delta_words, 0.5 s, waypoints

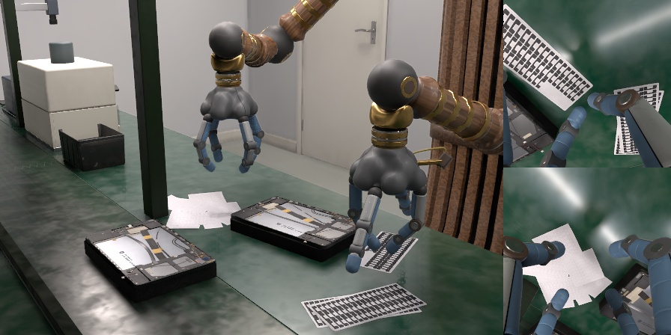R -55 372 1297, 0 100 0, 57 0 -82, 89, tips 0 -55 179, 54 0 179, 0 54 179, -54 0 179. L 229 421 924, 0 100 0, 85 0 -53, 10, tips 0 15 179, 143 0 160, 0 -15 179, -146 0 158. Camera 478, 0 29 96, 100 1 0

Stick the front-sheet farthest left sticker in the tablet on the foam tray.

R right 0 tipaway 0 open 1t500500500i501500500m500501500r499500500 L right 1 down 33 away 6 tipaway 0 open 1t500500500i503500497m500500500r500500500
